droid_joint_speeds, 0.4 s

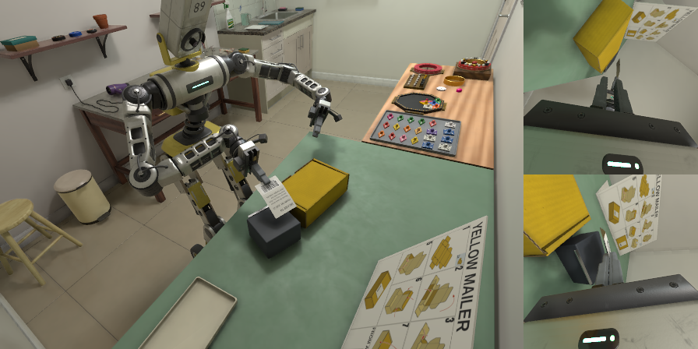R joints 56 31 -73 116 -7 -93 -10, 540 -120 156, 92 -18 -34, 34 -7 94, 0. L joints 21 67 -31 100 138 -42 32, 478 227 138, 44 -86 -27, 42 -6 90, 13. Torso joints 396. Base. Camera 995 -536 672, -59 52 -62, 72 69 -10

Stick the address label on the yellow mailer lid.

[0.13, -0.55, -0.14, -0.40, -0.01, 0.05, -0.03, 1.00, 0.90, -0.10, -0.68, -0.01, -0.94, -0.10, 1.48, 0.91, -0.001, 0.000, 0.000, 0.000]
